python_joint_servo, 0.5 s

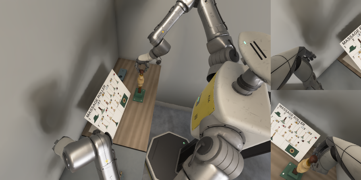R joints 117 72 -125 129 -125 42 -93, 512 -222 307, 0 0 -100, 98 18 0, 21, tips 15 30 134, 26 69 136, 7 65 134, -11 47 60. L joints 23 53 -2 126 48 -98 36, 582 399 340, 0 0 -100, -100 0 0, 104, tips 9 10 133, 25 -112 135, 7 -113 135, -11 -113 131. Torso joints 839. Base. Camera 302 432 982, 21 -56 -80, -91 -40 4
right.servo_j([2.047, 1.261, -2.189, 2.248, -2.180, 0.730, -1.625])
right.gripper.move(0.021)
right.move_thumb(0.015, 0.030, 0.134)
right.move_index(0.026, 0.069, 0.136)
right.move_middle(0.007, 0.065, 0.134)
right.move_ring(-0.011, 0.047, 0.060)
left.servo_j([0.403, 0.931, -0.040, 2.205, 0.833, -1.706, 0.622])
left.gripper.move(0.104)
left.move_thumb(0.009, 0.010, 0.133)
left.move_index(0.025, -0.112, 0.135)
left.move_middle(0.007, -0.113, 0.135)
left.move_ring(-0.011, -0.113, 0.131)
torso.move(0.839)
base.move(0.000, 0.000, 0.000)

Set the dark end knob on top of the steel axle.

right.servo_j([2.011, 1.250, -2.175, 2.247, -2.221, 0.737, -1.596])
right.gripper.move(0.006)
right.move_thumb(0.013, 0.042, 0.131)
right.move_index(0.025, 0.060, 0.134)
right.move_middle(0.007, 0.063, 0.134)
